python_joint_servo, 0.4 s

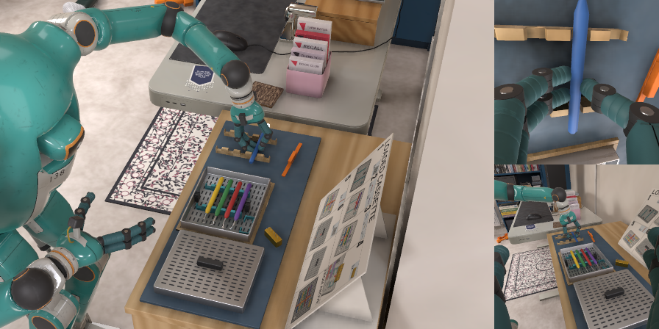R joints 23 46 26 121 124 -73 44, 402 -214 1046, 22 97 -7, 97 -22 -1, 126, tips 0 -75 146, 12 74 147, -12 74 147. L joints 46 72 -29 108 -117 78 43, 503 358 772, 25 1 -97, 97 5 25, 6, tips 0 11 145, 12 -12 147, -12 -12 147. Torso joints 419. Base. Camera 968 -1088 2110, -24 69 -68, 95 32 0
right.servo_j([0.402, 0.803, 0.455, 2.107, 2.166, -1.267, 0.769])
right.gripper.move(0.126)
right.move_thumb(0.000, -0.075, 0.146)
right.move_index(0.012, 0.074, 0.147)
right.move_middle(-0.012, 0.074, 0.147)
left.servo_j([0.796, 1.260, -0.514, 1.878, -2.043, 1.363, 0.742])
left.gripper.move(0.006)
left.move_thumb(0.000, 0.011, 0.145)
left.move_index(0.012, -0.012, 0.147)
left.move_middle(-0.012, -0.012, 0.147)
torso.move(0.419)
base.move(0.000, 0.000, 0.000)

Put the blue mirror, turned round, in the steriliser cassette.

right.servo_j([0.402, 0.803, 0.455, 2.106, 2.166, -1.267, 0.768])
left.servo_j([0.857, 1.307, -0.496, 1.921, -1.946, 1.428, 0.616])
left.gripper.move(0.000)
left.move_thumb(0.000, 0.001, 0.141)
left.move_index(0.012, -0.002, 0.143)
left.move_middle(-0.012, -0.004, 0.144)
